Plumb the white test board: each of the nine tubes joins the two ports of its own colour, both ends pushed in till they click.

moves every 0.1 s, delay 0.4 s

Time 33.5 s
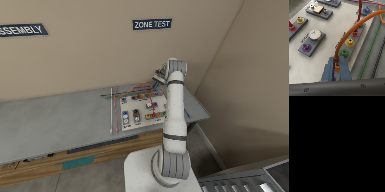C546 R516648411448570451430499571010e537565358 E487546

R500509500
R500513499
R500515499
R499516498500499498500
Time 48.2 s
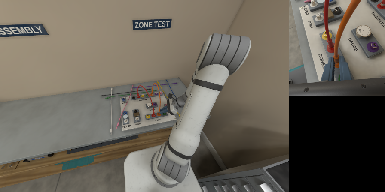C546 R529654356432573505510503599010e550528317 E487546

R499503500
R500496499499500498500
R500495499
R500494499
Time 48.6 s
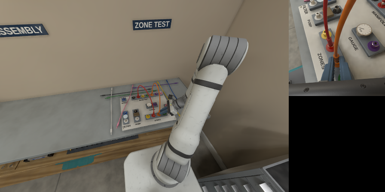C546 R529656356431572505510503599010e551529319 E487546

hold
hold
R500496499500500502514
R500498499
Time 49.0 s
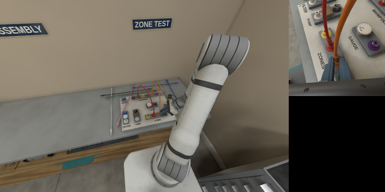C546 R529656355433574504510503599010e550528316 E487546

hold
hold
hold
hold
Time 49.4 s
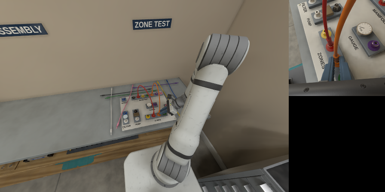C546 R529656355434575504510503599010e550528316 E487546

hold
hold
R511491499500500500497
R521481498
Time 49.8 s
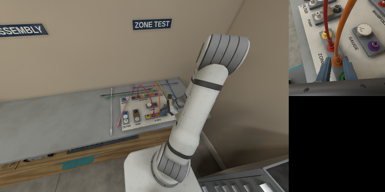C546 R529655355433574504510503599024e550528317 E487546

R521472492496503497500
R512468486491508493500
R493469477486513488500
R476472472482517485500
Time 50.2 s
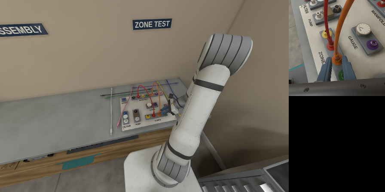C546 R532653355432574504510503599021e551527315 E487546

R465477470480519483500
R461480470479519484500
R459485471480519485500
R456490473481518485500
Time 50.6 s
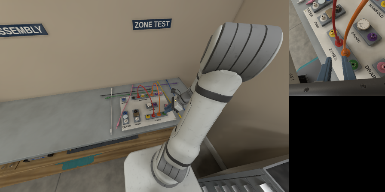C546 R533640348443582501525516595021e543520299 E487546

R453498477482516486500
R451506481484515488500
R450513489485514490500
R449518496486513491500
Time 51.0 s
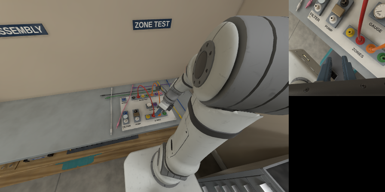C546 R517632335464593489556531577021e529515276 E487546

R450521504485513490500
R450520508484515488500
R450518511483517487500
R451517513481518486500
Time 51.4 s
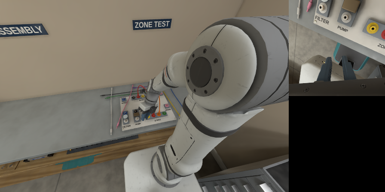C546 R496635329477594475576533556021e527515277 E487546

R451517515480519485500
R452517515480519484500
R456518513481518485500
R461519511483516487500
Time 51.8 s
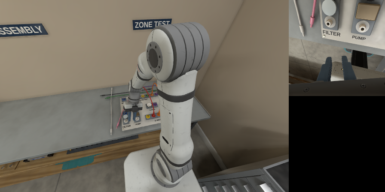C546 R478642331487591460590528534021e514519299 E487546

R472520506487512491500
R483519502492508495500
R492512500496504498500
hold
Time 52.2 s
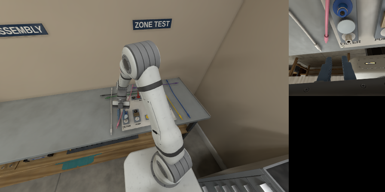C546 R456650337494577437600508500021e496533320 E487546

hold
hold
R500496501503506499507
R500493503506512498500
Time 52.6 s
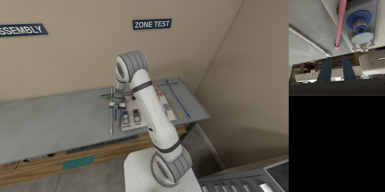C546 R450657338493570429599499490021e488544329 E487546

R501494501509518497500
R501498499511522496500
R502496498511522496500
R504493498510519497500
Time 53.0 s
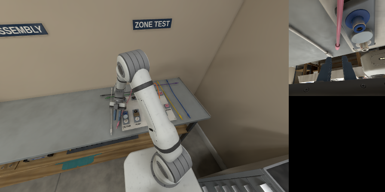C546 R450656338490573432599499484026e489543329 E487546

R503497497508515498500
R501502496505510498500
R500503497502505499500
hold
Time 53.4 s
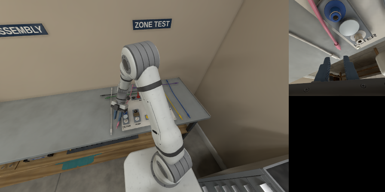C546 R450654338476583449589498455028e496534321 E487546

hold
hold
R499504499500495500494
R498508498500489500500
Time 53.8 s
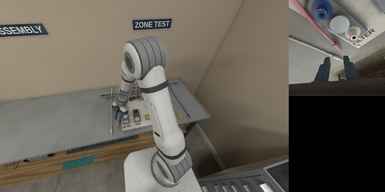C546 R451654337471586458583500444028e499529315 E487546

R496513497501486499500
R496516496501485499500
R497518496500487500500
R498518497500491500500
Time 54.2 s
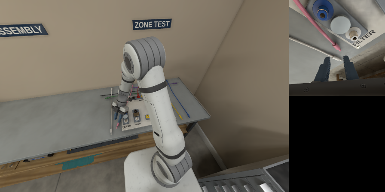C546 R451655337473586457585500448028e498530315 E487546

R499515498500495500500
R499510500
R500506501
hold
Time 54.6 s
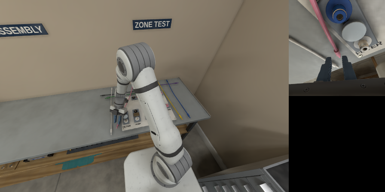C546 R449662335483587453594500466022e492534319 E487546

hold
hold
R500499500500500500478
hold
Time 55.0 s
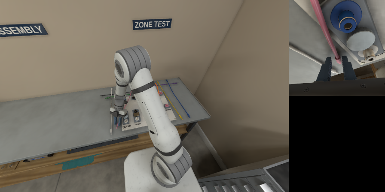C546 R449666335484587452595500468022e489537322 E487546

hold
hold
hold
hold
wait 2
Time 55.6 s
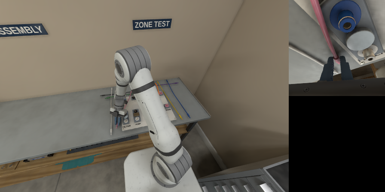C546 R449666335484587452595500468011e489537322 E487546

R501486501502499500500
R502471504504497499500
R506458507508493497500
R508453512511490496500
R511450516514487496500
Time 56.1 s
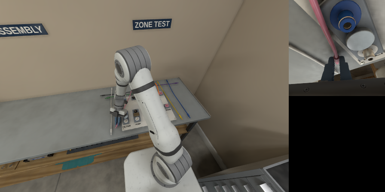C546 R449666335485587452595500469010e489537322 E487546

R513449519516484497500
R515450522518482498500
R518451524519481498500
R520453527519479500500
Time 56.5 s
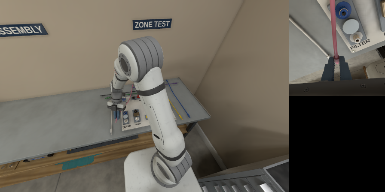C546 R452647339492593463598500479010e496528311 E487546

R522456529519478502500
R524460531518477503500
R526462532516476504500
R528467535514474505500
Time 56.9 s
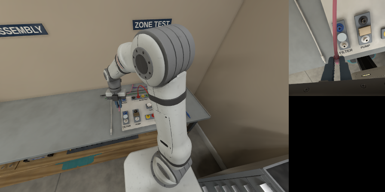C546 R458626349501599489600500507010e507520297 E487546

R531471536512473505500
R533477538510473505500
R534481538508473506500
R535487538506473505500
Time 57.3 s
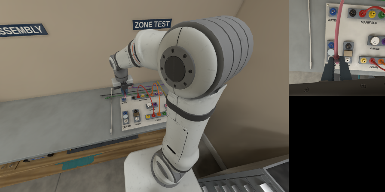C546 R469609363494599513591500541010e519516285 E487546

R536492538505473505500
R537497538504473505500
R539502537504474504500
R539507536503475504500
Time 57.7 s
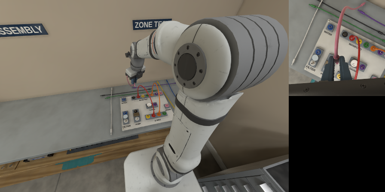C546 R483599379478596520568500573010e524515282 E487546

R539512534502476505500
R539518531502478506500
R538523528502480507500
R536528523501483508500
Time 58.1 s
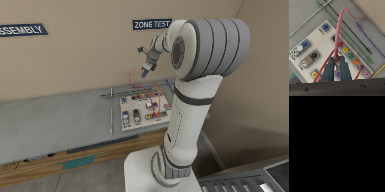C546 R499599395465593514535499593010e526517295 E487546

R535534520501485509500
R533538516500488510500
R530541512500491511500
R526545508500494511500
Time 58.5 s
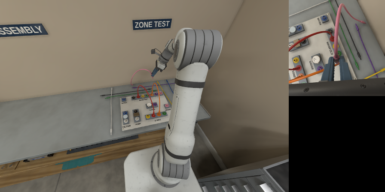C546 R514606407455589504508499600010e532525316 E487546

R523547505499495510500
R519545503499497509500
R515543502499499507500
R509535501500499504500
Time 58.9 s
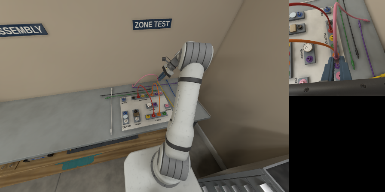C546 R529624415440580494488499599010e542537334 E487546

R504527500500500502500
R501514500500500501500
R501504499
hold
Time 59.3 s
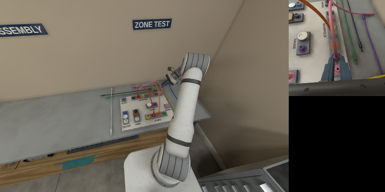C546 R536641416431572491485499599010e551551345 E487546

hold
R500500500
hold
hold
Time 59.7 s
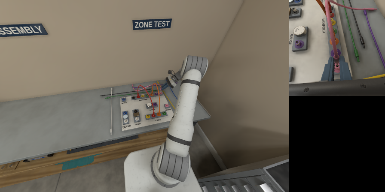C546 R537648416430571490484498599010e553555348 E487546

hold
hold
hold
hold
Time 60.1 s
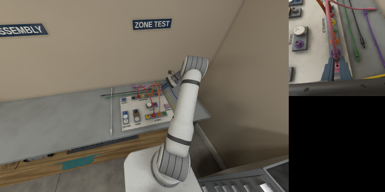C546 R537648416430571490484498599010e553555348 E487546

hold
hold
hold
hold
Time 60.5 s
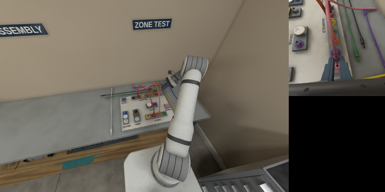C546 R537648416430571490484498599010e553555348 E487546

R500500500
R502504500499500503500
R504507500499500506500
R504508500
